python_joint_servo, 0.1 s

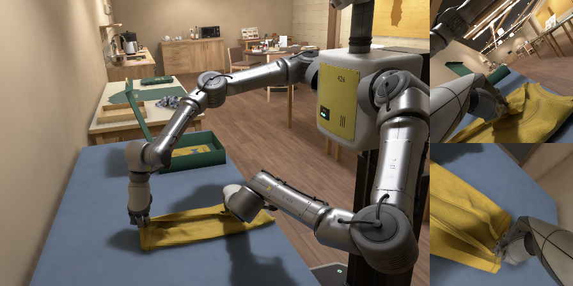R joints 86 18 -103 52 109 -48 -35, 769 -38 33, 6 -39 -92, 21 90 -38, 0, tips 19 50 133, 27 53 136, 7 54 135, -11 51 131. L joints 39 49 -60 119 94 -33 -42, 474 12 45, -2 -46 -89, 2 89 -46, 0, tips 18 -49 134, 26 -58 137, 5 -54 134, -11 -51 131. Torso joints 734. Base. Camera 714 928 649, -19 -91 -36, -97 22 -7
right.servo_j([1.507, 0.309, -1.799, 0.911, 1.902, -0.831, -0.605])
right.gripper.move(0.000)
right.move_thumb(0.019, 0.050, 0.133)
right.move_index(0.027, 0.053, 0.136)
right.move_middle(0.007, 0.054, 0.135)
right.move_ring(-0.011, 0.051, 0.131)
left.servo_j([0.673, 0.859, -1.052, 2.077, 1.639, -0.570, -0.731])
left.gripper.move(0.000)
left.move_thumb(0.018, -0.049, 0.134)
left.move_index(0.026, -0.058, 0.137)
left.move_middle(0.005, -0.054, 0.134)
left.move_ring(-0.011, -0.051, 0.131)
torso.move(0.734)
base.move(0.000, 0.000, 0.000)

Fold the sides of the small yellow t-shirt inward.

right.servo_j([1.506, 0.303, -1.804, 0.907, 1.896, -0.832, -0.600])
right.move_thumb(0.024, 0.089, 0.108)
right.move_index(0.017, 0.027, 0.121)
right.move_middle(0.005, 0.040, 0.128)
left.servo_j([0.659, 0.855, -1.036, 2.058, 1.691, -0.578, -0.795])
left.move_thumb(0.024, -0.090, 0.107)
left.move_index(0.018, -0.029, 0.122)
left.move_middle(0.006, -0.042, 0.128)
